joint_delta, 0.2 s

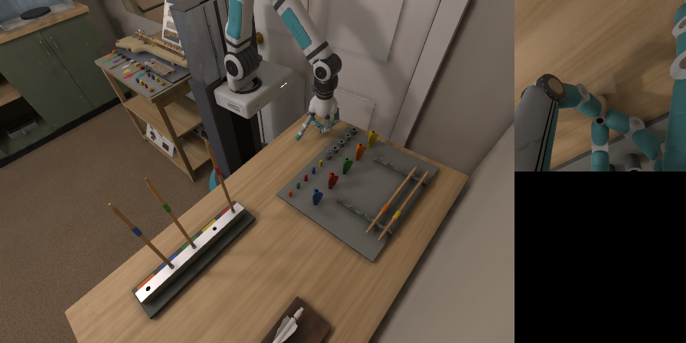R joints -1 7 130 0 44 4, 447 7 24, -1 0 -100, 100 -5 -1, 8, tips 0 -12 133, 99 -32 140, 7 10 133, -7 10 132, -102 -33 138. Torso joints 530. Base. Camera 837 -693 718, -49 42 -76, 74 66 -11

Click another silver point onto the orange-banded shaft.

R507502500500497493492t500503498i499500500m499498499r501499498l498499498 B500500500
